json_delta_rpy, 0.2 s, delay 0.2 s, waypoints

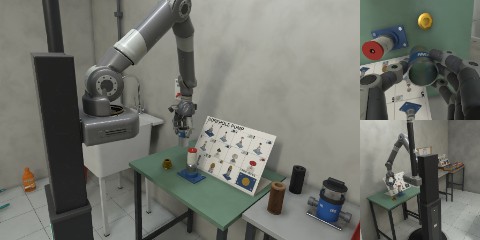R 521 157 210, 1 5 -100, 7 100 5, 50, tips 0 -34 176, 30 26 177, 0 39 179, -30 25 177. Base. Camera -174 -838 659, 53 79 -30, 84 -55 4

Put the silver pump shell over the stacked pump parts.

{"arm": {"position": {"x": -10.6, "y": -52.8, "z": 30.0}, "rotation": {"roll": 0.1, "pitch": 0.2, "yaw": 40.6}, "grip": 0.23, "thumb": {"thumb_x": 0.0, "thumb_y": 12.2, "thumb_z": -3.2}, "index": {"index_x": 0.0, "index_y": -1.0, "index_z": -0.4}, "middle": {"middle_x": 0.0, "middle_y": -17.6, "middle_z": -3.4}, "ring": {"ring_x": 0.0, "ring_y": 0.1, "ring_z": -0.1}}}
